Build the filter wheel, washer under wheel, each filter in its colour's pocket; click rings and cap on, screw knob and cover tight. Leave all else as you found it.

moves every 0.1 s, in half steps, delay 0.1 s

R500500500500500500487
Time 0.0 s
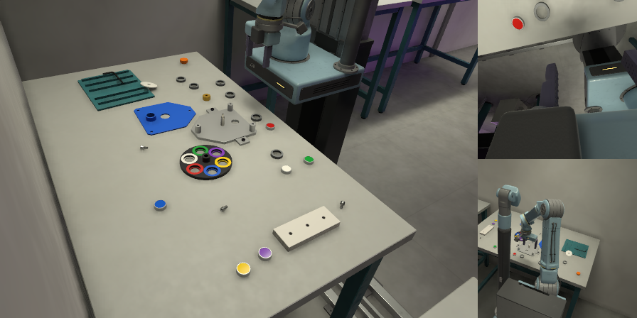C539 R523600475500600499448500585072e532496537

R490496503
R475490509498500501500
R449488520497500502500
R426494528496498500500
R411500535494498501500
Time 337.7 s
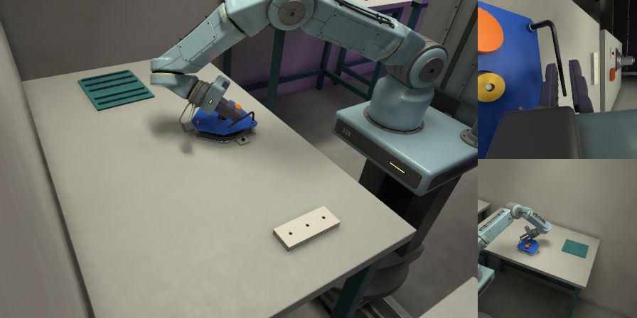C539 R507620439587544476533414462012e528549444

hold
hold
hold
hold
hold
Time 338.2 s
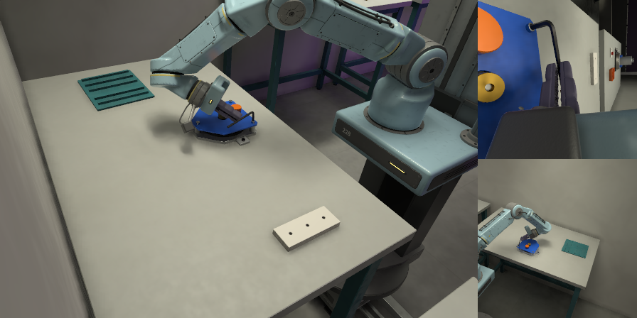C539 R507620439587543476533413462004e528550444

R501496502496500505500
R503492501493500508500
R503488501495500507500
R500484500
R498464501
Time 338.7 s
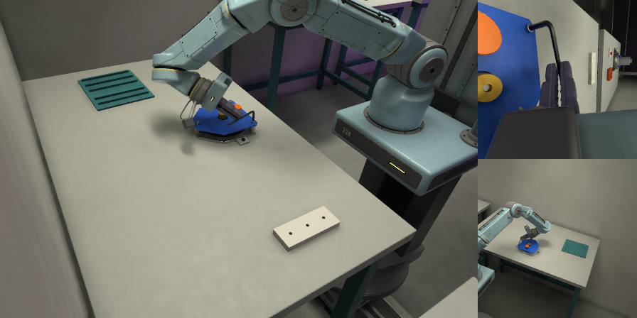C539 R508619439585546475536414465004e529547444

R491448508502496503500
R463458533507484517500
R432482558515472530500
R414500570519466537500
R413508573518466540500
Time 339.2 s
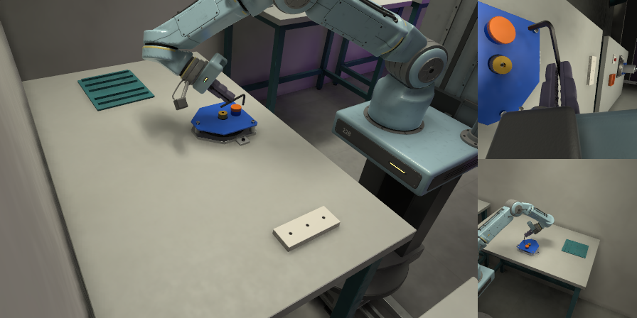C539 R500610446581557487550421465004e530543448

R411512574518464543500
R407512574514464545500
R406512573511464544500
R404510574510464545500
R405510571508464546500
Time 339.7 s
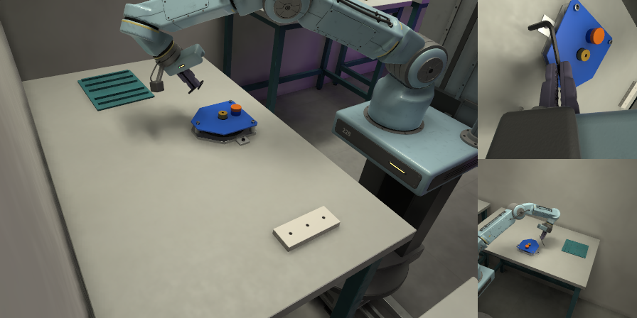C539 R475612466552584519585452478004e527548450

R405512568505462545500
R404510569504462546500
R402510570502464547500
R403508567497464548500
R403510565495464547500
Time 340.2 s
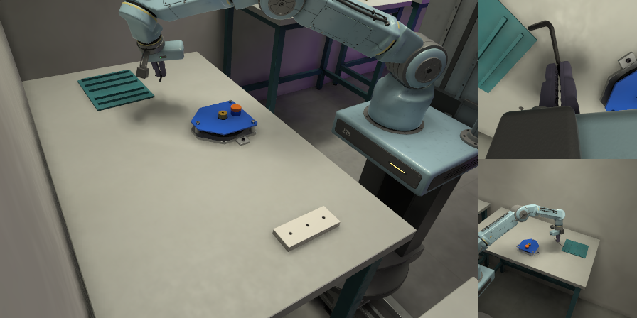C539 R449614485504594533599492509004e526548458

R405508564495464547500
R404510562492464546500
R405512559489464545500
R408516560488464544500
R430534547489474534500
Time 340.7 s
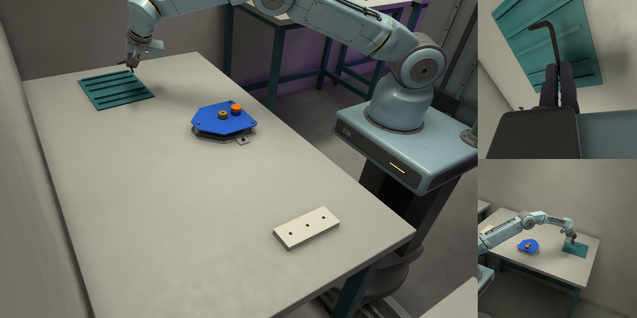C539 R423616502456588520585534540004e523553476

R456554532492484523500
R479554512495492512500
R493540504
R499522498
hold
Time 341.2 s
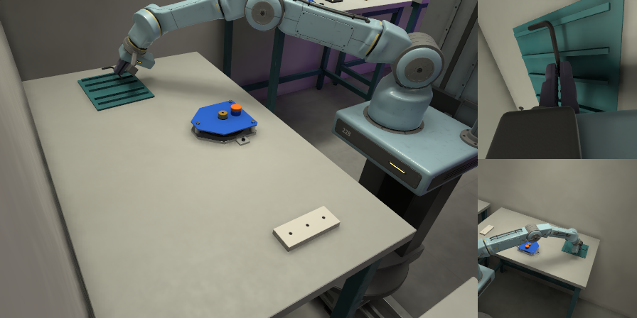C539 R412627509439579508571550549004e521567489

hold
hold
R500504500504500495500
R502508499508500491500
R501510497508500491500
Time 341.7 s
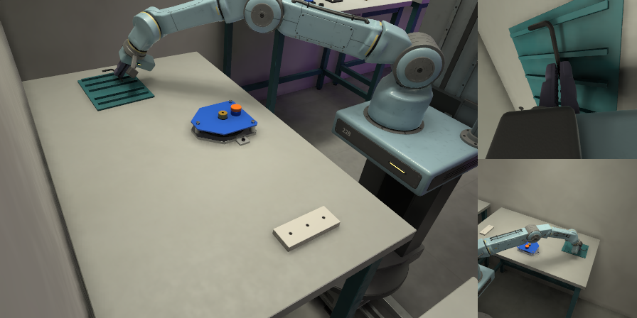C539 R412628509440580509572549549004e521569488

R500508500507500492500
R500510500
R500510500
R502508499
hold
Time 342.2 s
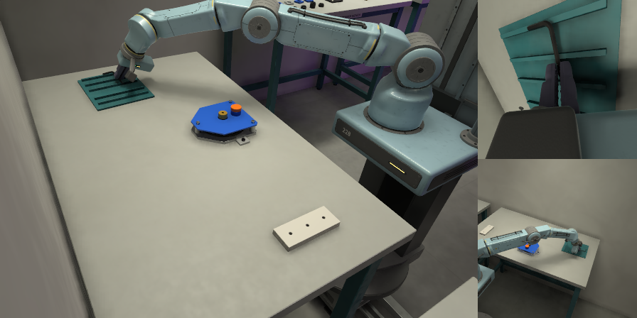C539 R412630509445582513575542551004e519574486

R500508500
hold
hold
hold
R500508500499500498510
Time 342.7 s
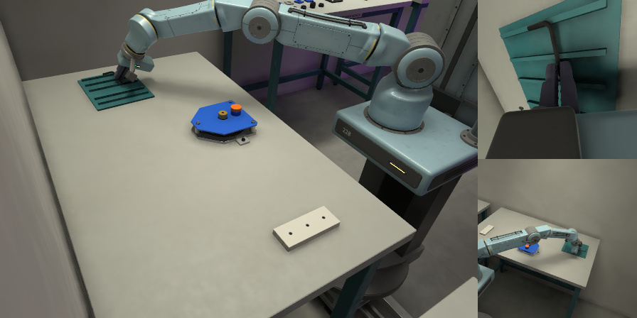C539 R412630509445582512575542551004e519574486

R500508500499500498503
hold
R500504500
R497496499
R503486501
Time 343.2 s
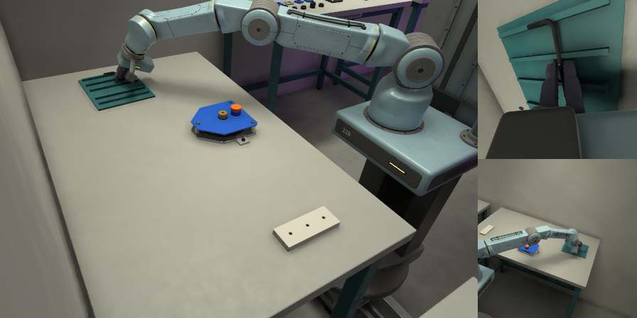C539 R412631508445583512575542551008e519575486

R508474507
R514462508
R518456511500500500532
R521440513
R526428517
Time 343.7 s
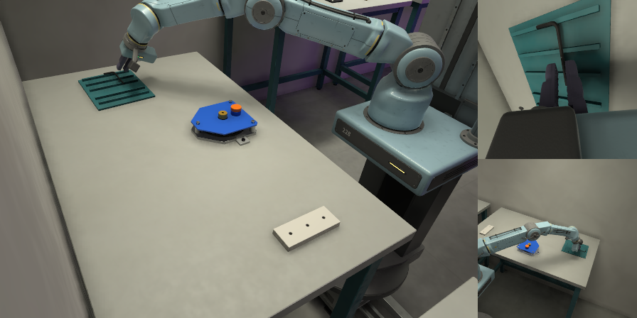C539 R416622510445583512575542551014e521565487

R528430516
R524438514
R517456509
R510474506
R504488502
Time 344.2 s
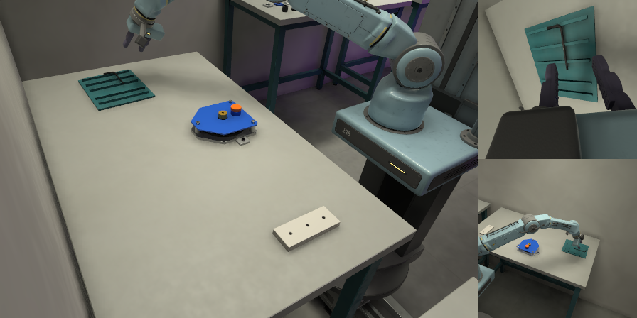C539 R422606514445583512575542551040e527549489

hold
hold
hold
hold
hold
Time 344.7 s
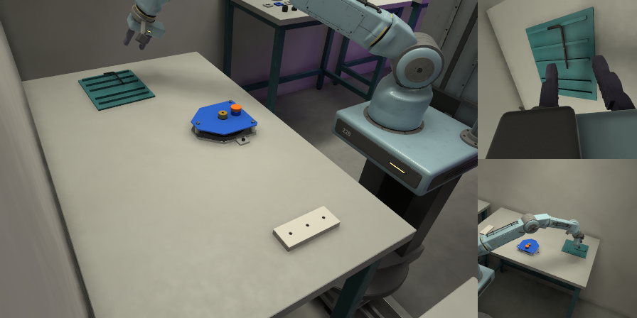C539 R422605514445583512575542551040e527548489

hold
hold
hold
hold
hold
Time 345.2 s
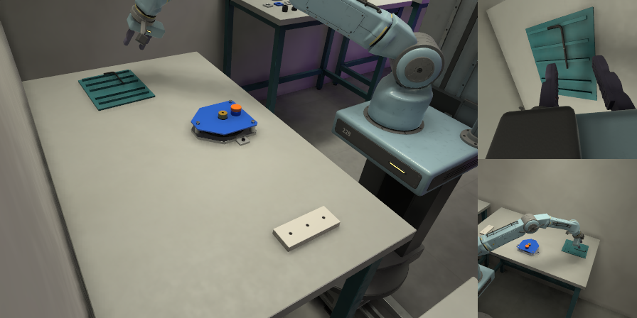C539 R422605514445583512575542551040e527548489

done
